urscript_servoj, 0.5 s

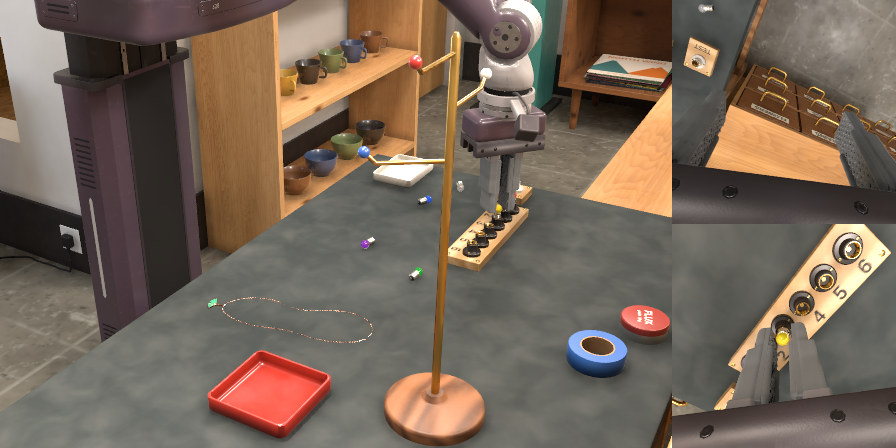R joints -9 77 7 44 0 51 -129, 610 -106 53, 1 0 -100, -67 -74 0, 15. L joints -5 38 15 80 1 46 20, 528 150 202, 0 -1 -100, -28 96 -1, 94. Torso joints 775. Camera 945 -1073 526, -46 76 -45, 86 51 -1
servoj([-0.1518, 1.3444, 0.1179, 0.7699, -0.0077, 0.8972, -2.2494]) # right
rq_move(215) # right
servoj([-0.0787, 0.6717, 0.2594, 1.4046, 0.0135, 0.8015, 0.3501]) # left
rq_move(0) # left
set_torso([0.775])

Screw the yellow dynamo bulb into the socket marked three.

servoj([-0.1491, 1.4130, -0.0144, 0.8530, 0.0001, 0.8793, -2.9118]) # right
servoj([-0.0788, 0.6630, 0.2782, 1.3924, 0.0134, 0.8036, 0.3501]) # left
